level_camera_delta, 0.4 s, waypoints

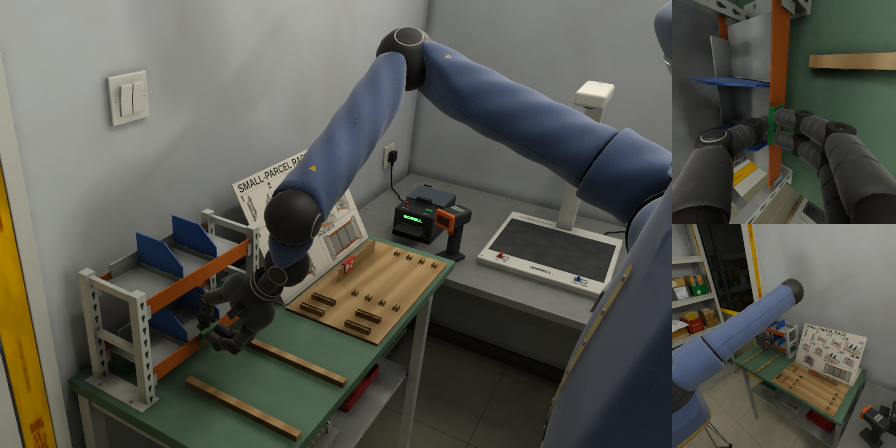R -189 708 935, -53 80 29, 69 60 -40, 2, tips 0 -27 180, 15 -3 168, -15 -3 167. Base. Camera 769, 3 44 90, 100 -6 0

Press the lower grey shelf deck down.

R494500506500500499498t500507498i500495498m500496497 B500500500
